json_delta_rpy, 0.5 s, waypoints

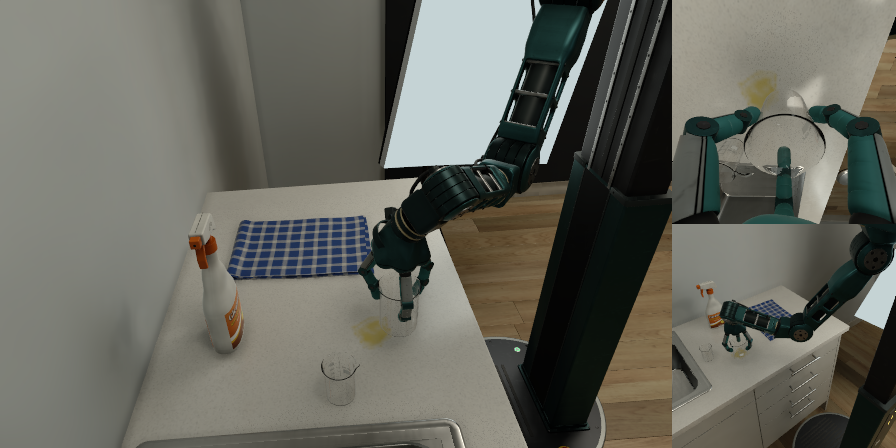R 436 305 98, 0 0 -100, -88 47 0, 63, tips 0 -40 152, 35 20 152, -33 19 152. Camera 548 929 688, -1 -83 -56, -100 5 -5

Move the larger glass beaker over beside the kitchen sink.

{"arm": {"position": {"x": -13.0, "y": 104.7, "z": -4.0}, "rotation": {"roll": 0.4, "pitch": 0.2, "yaw": 9.4}, "grip": 0.33, "thumb": {"thumb_x": 0.0, "thumb_y": 17.7, "thumb_z": -4.9}, "index": {"index_x": -22.6, "index_y": -12.7, "index_z": -7.8}, "middle": {"middle_x": 20.6, "middle_y": -11.6, "middle_z": -7.4}}}
